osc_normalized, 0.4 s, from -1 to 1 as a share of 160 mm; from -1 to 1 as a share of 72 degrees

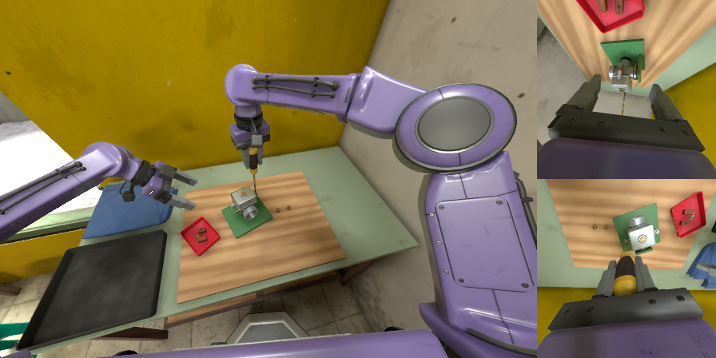R 533 15 279, 0 0 -100, -38 93 0, 30. L 488 212 199, 9 -64 -77, 99 14 0, 85. Base. Camera 129 -5 640, 67 -4 -74, -7 -100 0

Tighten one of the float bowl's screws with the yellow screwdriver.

[-0.012, 0.007, 0.000, 0.003, 0.002, 0.713, 1.00, 0.000, 0.000, 0.000, 0.000, 0.000, 0.000, -0.81, 0.000, 0.000, 0.000]
